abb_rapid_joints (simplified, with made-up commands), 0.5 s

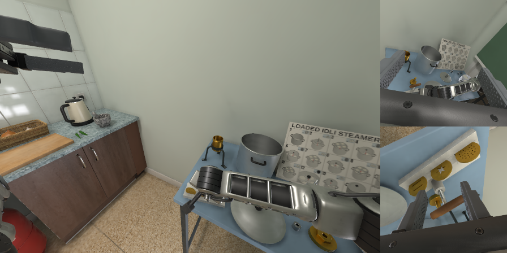R joints 74 1 -97 92 -136 76 -72, 441 110 106, 47 15 -87, 12 97 23, 50. L joints 18 67 68 133 -64 89 35, 256 306 560, 82 -54 -17, -48 -83 29, 110. Torso joints 477. Base. Camera 123 37 558, 81 36 -47, 40 -91 0
T_ROB_R: MoveAbsJ [74.2,1.1,-97.2,91.5,-135.6,76.3,-72.1], v10, fine, tool0;
T_ROB_R: g_MoveTo 49.9;
T_ROB_L: MoveAbsJ [18.4,67.1,68.3,132.7,-63.9,88.9,35.4], v10, fine, tool0;
T_ROB_L: g_MoveTo 110.0;
Set_torso [477.2];
Set_base [0.0,0.0,0.0];

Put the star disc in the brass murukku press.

T_ROB_R: MoveAbsJ [76.4,-4.6,-105.4,87.4,-139.1,75.7,-82.7], v80, fine, tool0;
Set_base [-0.1,0.1,0.0];
